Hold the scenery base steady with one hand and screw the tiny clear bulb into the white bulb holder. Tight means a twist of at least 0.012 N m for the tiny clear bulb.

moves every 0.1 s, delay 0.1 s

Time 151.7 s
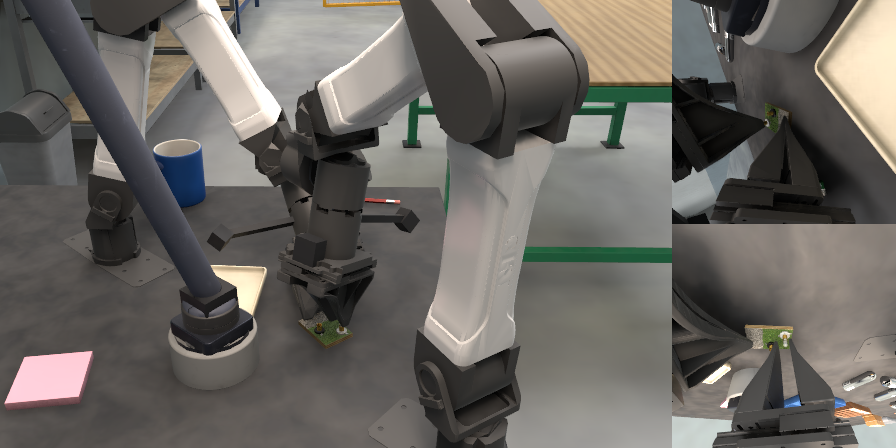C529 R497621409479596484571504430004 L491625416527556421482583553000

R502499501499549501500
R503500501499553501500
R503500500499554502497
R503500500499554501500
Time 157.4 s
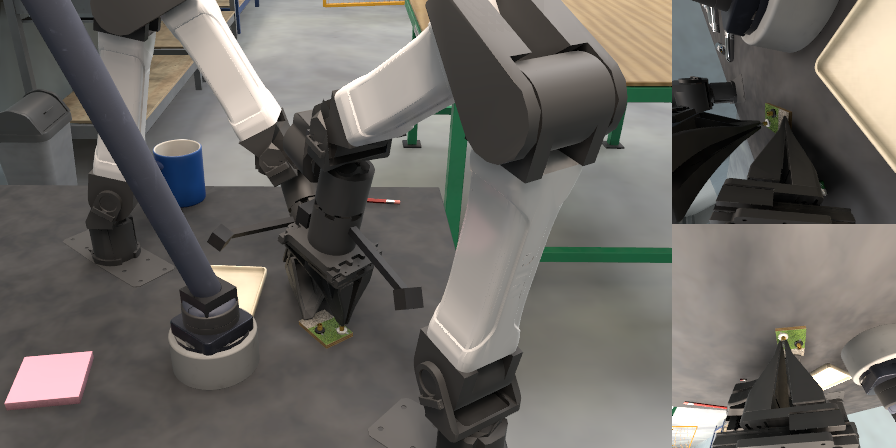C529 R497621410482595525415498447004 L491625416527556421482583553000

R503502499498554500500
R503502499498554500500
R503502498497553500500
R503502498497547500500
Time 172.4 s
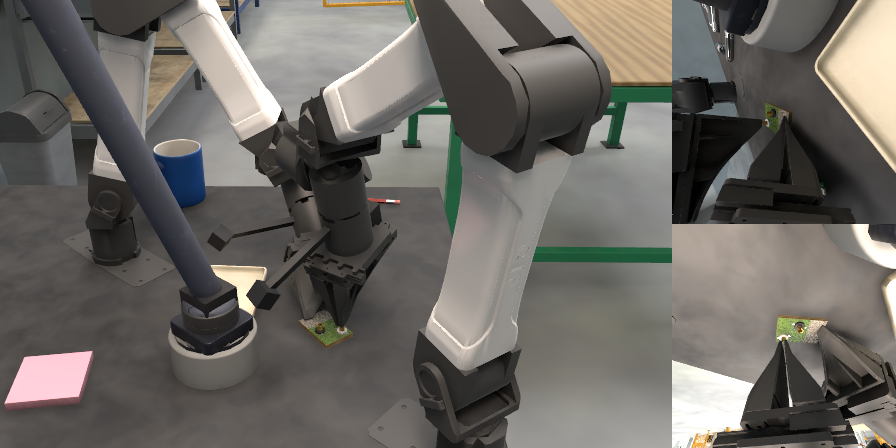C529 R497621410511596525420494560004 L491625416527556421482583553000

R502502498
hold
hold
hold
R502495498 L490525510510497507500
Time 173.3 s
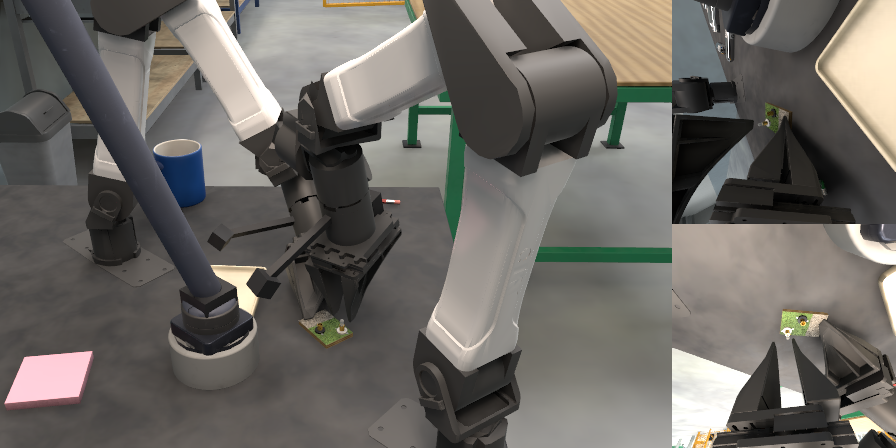C529 R498614408512596523421496561021 L491624416526554420483584551000

R502466495 L501485502
R503470494 L498481512
R503475495 L495479519
R502481497 L493478526
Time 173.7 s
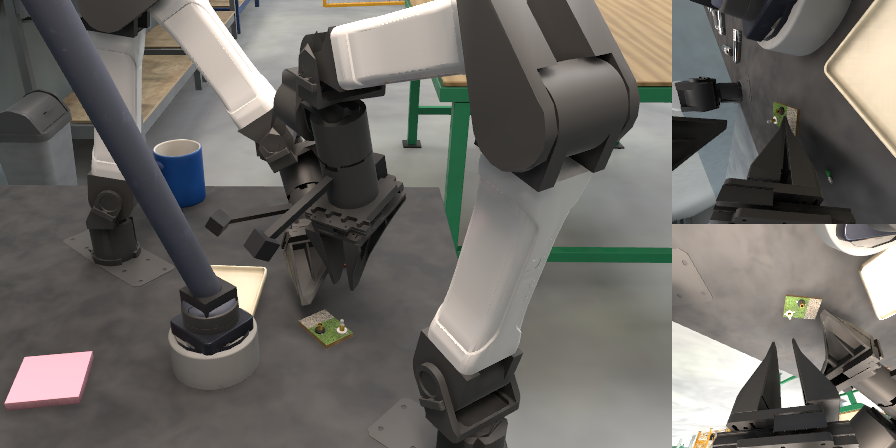C529 R498603406512596523421495561021 L490618420526555421482584552000

R502486498 L493479527
R502491499 L493481525
L494484520499500499500
L495488515
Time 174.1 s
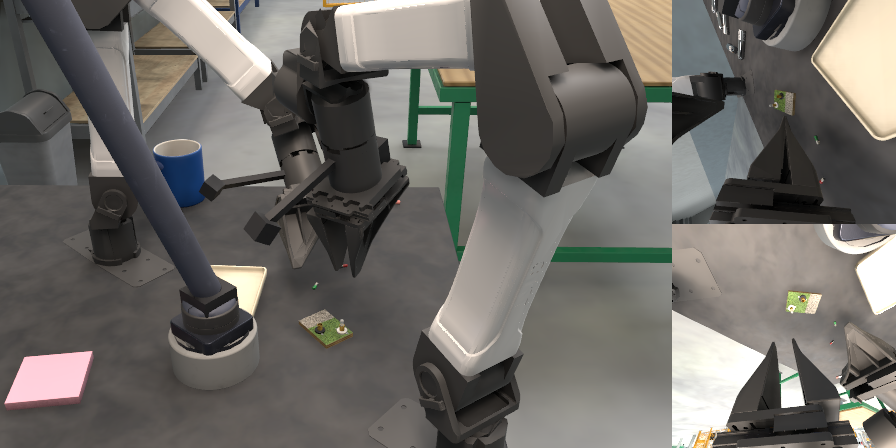C529 R499600406512597523421496561021 L487611429526555421482583552000

L497490511
L499493506
hold
L501497501
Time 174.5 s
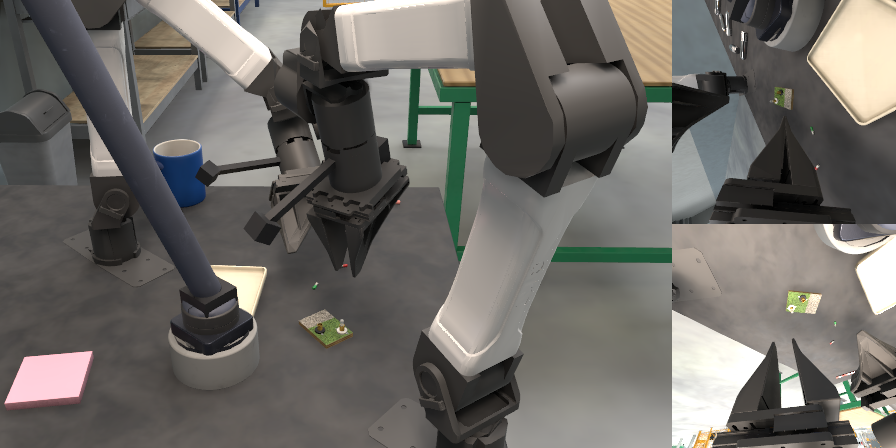C529 R499600406512597523421496561021 L486610432526555421482584552000

hold
R500498501501500500518 L501497500500500499530
hold
hold
hold
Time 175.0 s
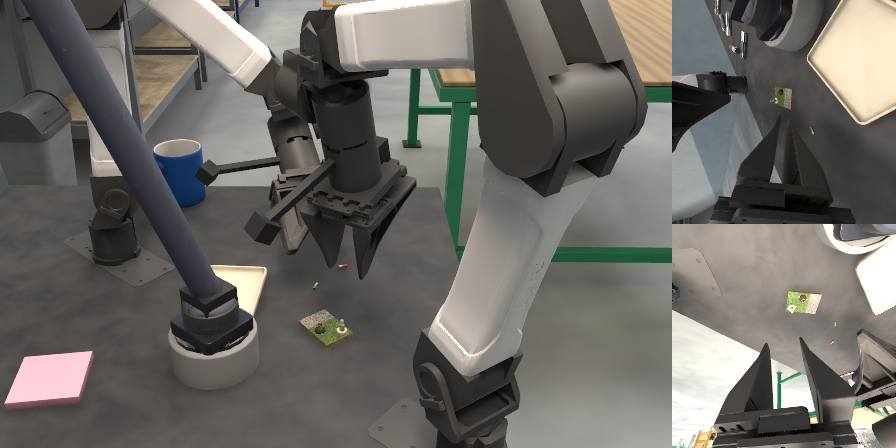C529 R499600406512597523420496560039 L486610432526555421482584552030

hold
hold
hold
hold
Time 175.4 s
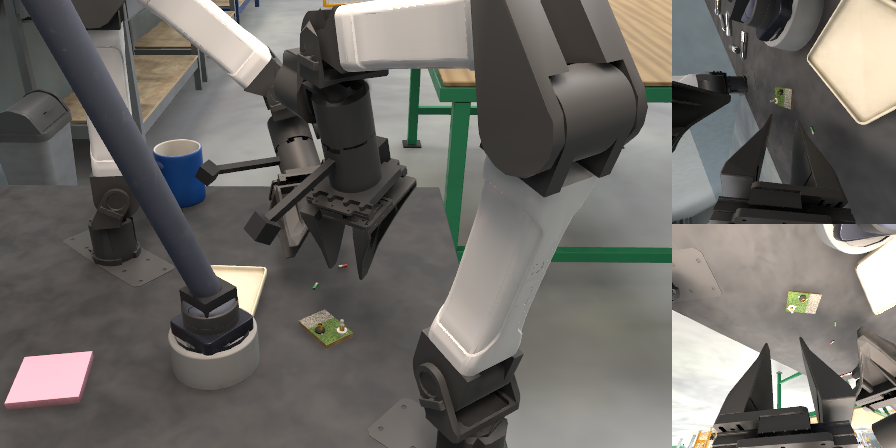C529 R499600406512597523421496561039 L486610432526555421482584552030

hold
hold
hold
hold
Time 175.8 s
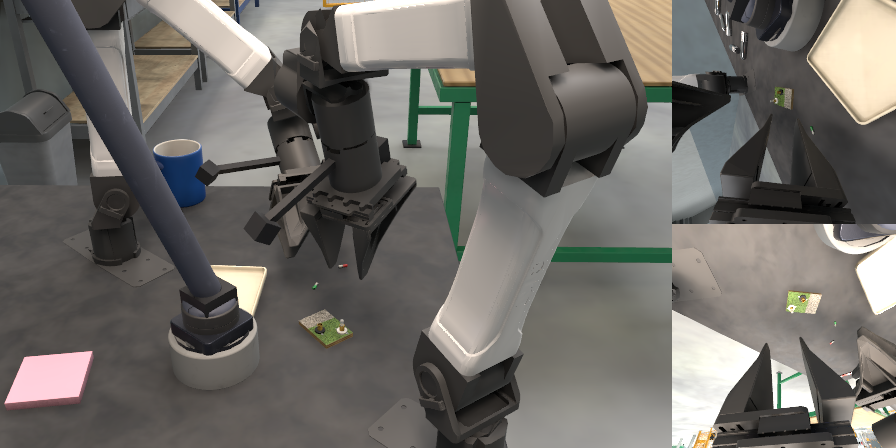C529 R499600406512597523421496561039 L486610432526555421482584552030

done
